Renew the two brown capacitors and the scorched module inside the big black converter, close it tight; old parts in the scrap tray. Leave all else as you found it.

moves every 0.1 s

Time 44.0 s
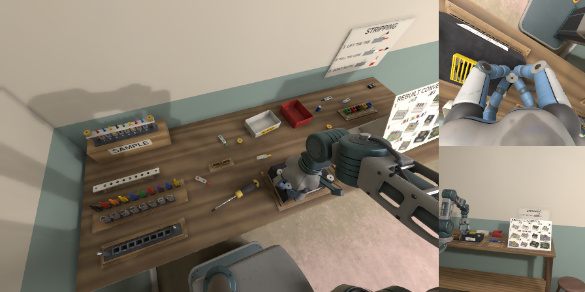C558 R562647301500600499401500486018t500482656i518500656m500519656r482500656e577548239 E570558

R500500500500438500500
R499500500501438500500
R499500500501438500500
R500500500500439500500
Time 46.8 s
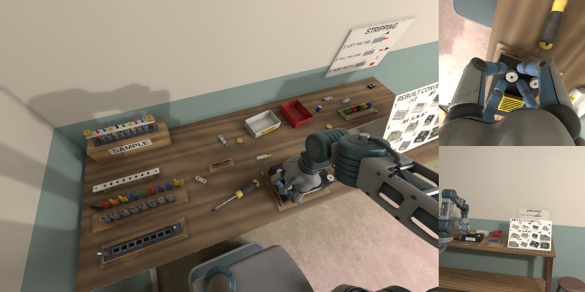C558 R562647301500600500520500598036t500473657i527500657m500527658r472500657e577548239 E570558

R500500500500557500500
R500499500500556501500
R500500500500553500500
R500500500500534500500
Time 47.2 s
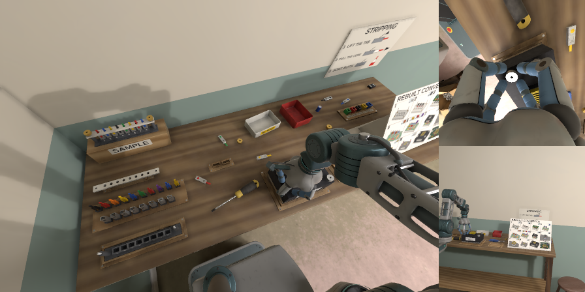C558 R561647301500600500578500563036t500473657i527500657m500527658r472500657e576548240 E570558

R500500500501513500500
hold
R501500499500500500500
hold
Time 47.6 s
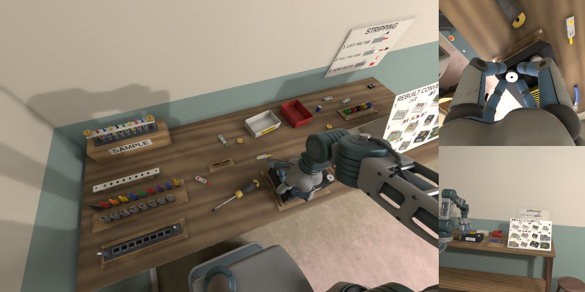C558 R562647301500600500585500553036t500473657i527500657m500527658r472500657e577547239 E570558

R500500500
R500500500500501500500t500504501i496500501m500494500r504500501
R500500500500503500500
R500500500500503500500t500504500i496500500m500494499r504500500
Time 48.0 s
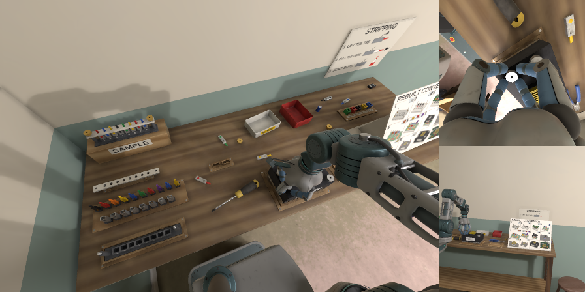C558 R562647301500600500586500551028t500476658i525500658m500523658r475500658e577547239 E570558

Rt500506500i494500500m500494500r506500500
Rt500506500i494500500m500494500r506500500
Rt500505500i495500500m500495500
R500500500500487500500t500500499i499500500m500500499r506500500
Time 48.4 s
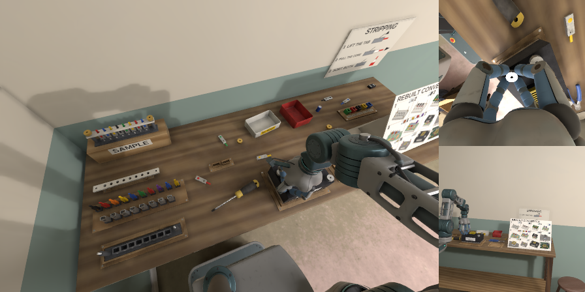C558 R562647301500600500586500552021t500480659i521500658m500520659r480500658e577547239 E570558

R500501500500463500500t500507497i491500496m500490495r508500496
R500501500500445500500t500516492i477500488m500476487r522500488
R500500500500439500500t500524486i466500477m500465477r532500477
R500500500500438500500t500525485i464500475m500464475r535500476
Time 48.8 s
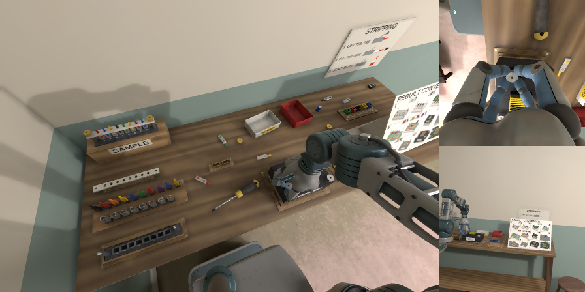C558 R562647301500600500526500596018t500482657i519500657m500518657r482500657e577548239 E570558

R500500500500438500500r534500476
R500499500500438500500m500464475
R500499500500438500500
R500499500500438500500
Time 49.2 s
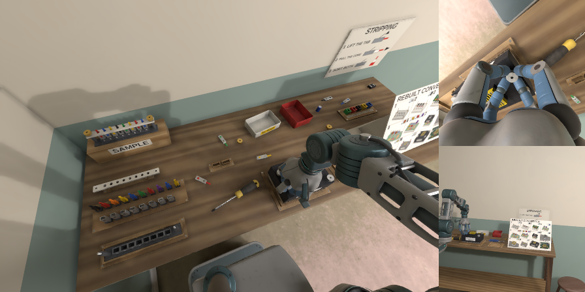C558 R562647301499600500442500581018t500482657i519500657m500518657r482500657e577548239 E570558

R500499500500439500500
R500500500500439499500
R500500500500438499500
R500499500500438500500
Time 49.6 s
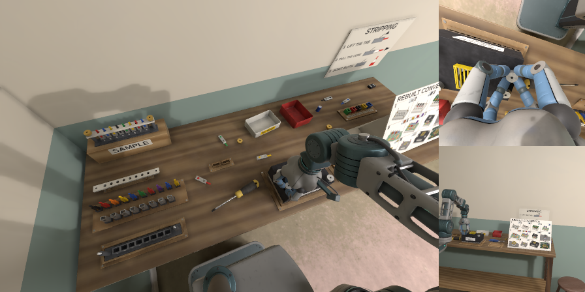C558 R561647301500600500400500506018t500482657i519500657m500518657r482500657e577548240 E570558

R500500500500438500500
R500500499500438500500
R501500500500438500500
R501500500500438500500
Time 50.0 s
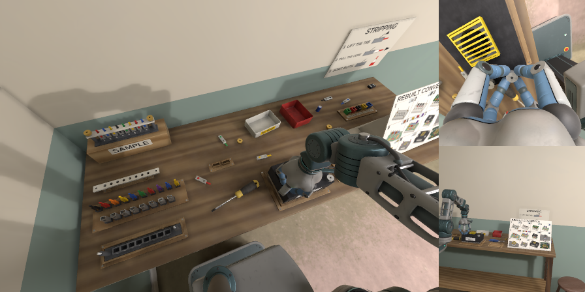C558 R562647301500600499432499426018t500482657i519500657m500518657r482500657e577548240 E570558

R501500499501439500500
R500499500501452500500
R500498500500475500500
R500497500
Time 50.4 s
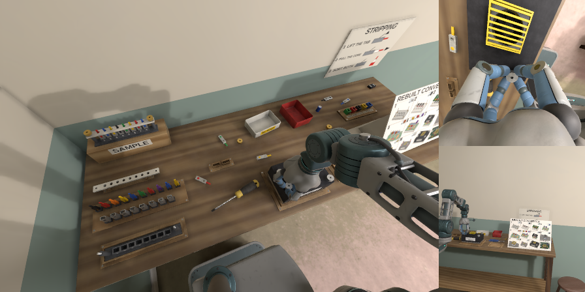C558 R561647301500600500481500402018t500482657i519500657m500518657r482500657e577548239 E570558

R500497500t500523486
R500496500
R500497500
R500498500
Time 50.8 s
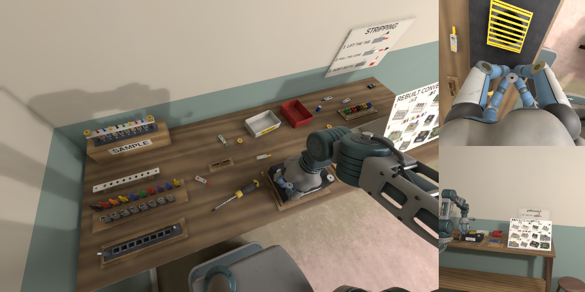C558 R561646301500600500481500402018t500482657i519500657m500518657r482500657e577548239 E570558

hold
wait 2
R500497500
R499493500500501500500
R497487499500507500500
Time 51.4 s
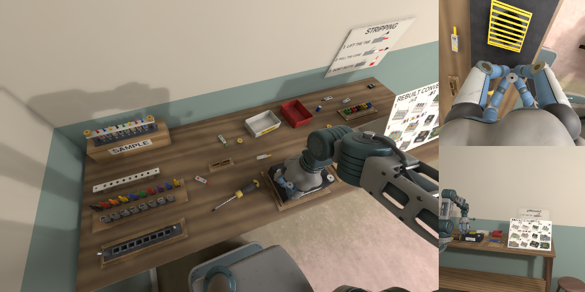C558 R561645301500600500481500402018t500482657i519500657m500518657r482500657e577548238 E570558

R495483496500515500500
R490480494500527500500
R485481492500538500500
R482486491500546500500
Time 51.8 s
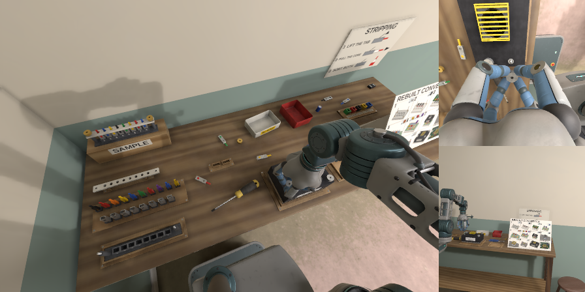C558 R557637299500600500447500415018t500482657i519500657m500518657r482500657e577546234 E570558

R481493490499550500500
R481505490499552500500t500522487i465501475m501464475r534501476
R481518491500552500500
R483533491500552500500e493504510
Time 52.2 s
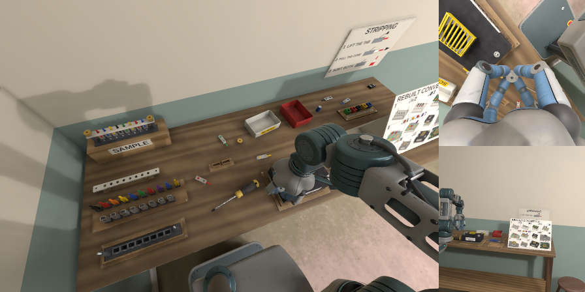C558 R550638295500600500404500472018t500482657i519500657m500518657r482500657e576546233 E570558

R485543492500550500500e489507514
R489549493500543501500e488510519
R491548495500535501500
R494542497500523501500
